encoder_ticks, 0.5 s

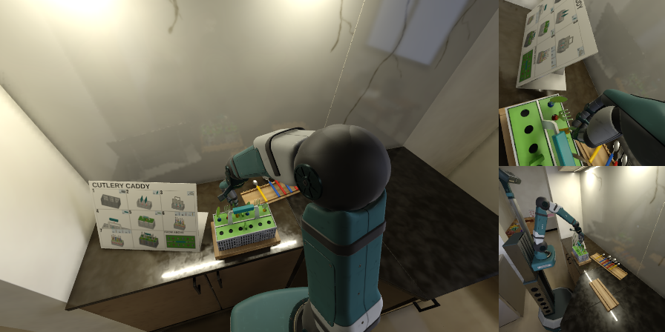R joints -23 14 122 23 -14, 466 181 206, -18 -23 -96, 79 55 -28, 0, tips 15 38 124, 23 54 125, 6 53 125. Torso joints 694. Base. Camera 22 165 820, 72 -7 -69, -10 -100 0
1784,2211,3431,2309,1891,0,15,38,124,23,54,125,6,53,125,694,0,0,2048

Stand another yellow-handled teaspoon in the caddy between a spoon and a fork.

1797,2267,3375,2398,2027,0,16,48,121,22,48,124,6,50,123,694,0,0,2048
